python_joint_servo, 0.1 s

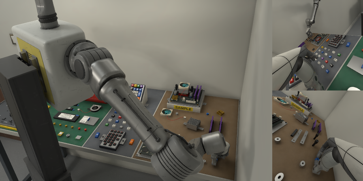R joints -6 67 -36 102 28 -23 35, 463 -484 5, 2 1 -100, 97 22 2, 0, tips 18 40 123, 19 65 125, 7 47 80, -11 43 71. L joints 26 71 -63 139 58 -42 -12, 378 192 133, 0 0 -100, -14 99 0, 104, tips 9 10 133, 25 -112 135, 7 -113 135, -11 -113 131. Torso joints 907. Base. Camera -307 -903 880, 54 67 -51, 75 -66 -7
right.servo_j([-0.110, 1.168, -0.635, 1.788, 0.481, -0.396, 0.619])
right.gripper.move(0.000)
right.move_thumb(0.018, 0.040, 0.123)
right.move_index(0.019, 0.065, 0.125)
right.move_middle(0.007, 0.047, 0.080)
right.move_ring(-0.011, 0.043, 0.071)
left.servo_j([0.456, 1.247, -1.108, 2.431, 1.016, -0.741, -0.209])
left.gripper.move(0.104)
left.move_thumb(0.009, 0.010, 0.133)
left.move_index(0.025, -0.112, 0.135)
left.move_middle(0.007, -0.113, 0.135)
left.move_ring(-0.011, -0.113, 0.131)
torso.move(0.907)
base.move(0.000, 0.000, 0.000)

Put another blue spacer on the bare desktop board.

right.servo_j([-0.110, 1.167, -0.636, 1.787, 0.481, -0.397, 0.618])
right.move_thumb(0.018, 0.045, 0.121)
right.move_index(0.019, 0.059, 0.122)
right.move_middle(0.007, 0.047, 0.077)
right.move_ring(-0.011, 0.043, 0.069)
